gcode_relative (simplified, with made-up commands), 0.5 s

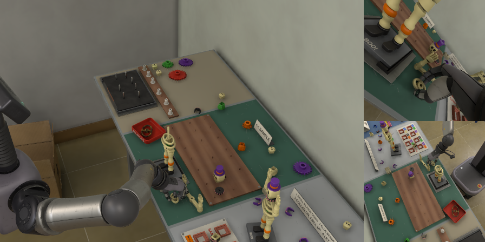R 499 -180 12, 0 0 -100, 96 -27 0, 21, tips 13 23 104, 19 56 105, 5 56 105, -8 34 52. Base. Camera -61 -1037 1245, 43 62 -66, 83 -56 1

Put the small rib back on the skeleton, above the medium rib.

G91 G1 X4.0 Y8.3 Z111.0 A0.1 B0.0 C0.5 S5.9
M100 (ring) 0.0 0.5 -1.3
